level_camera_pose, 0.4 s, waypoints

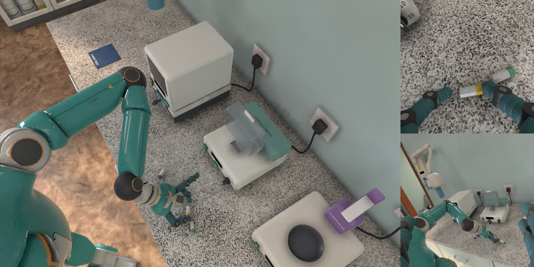R -282 455 -92, 44 7 89, 85 28 -44, 126, tips 0 -75 146, 12 74 147, -12 74 147. L -53 885 249, 60 80 -2, -23 15 -96, 75, tips 0 27 145, 12 -102 129, -12 -26 147. Camera 911, -2 87 50, 100 2 0
R430614227544507589585528456126t500500500i500500500m500500500 L487721312560580498477515404075t500500500i500500500m500500500

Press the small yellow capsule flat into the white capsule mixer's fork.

R430614227544507589585527456126 L487723312560580498478515404074i500498499
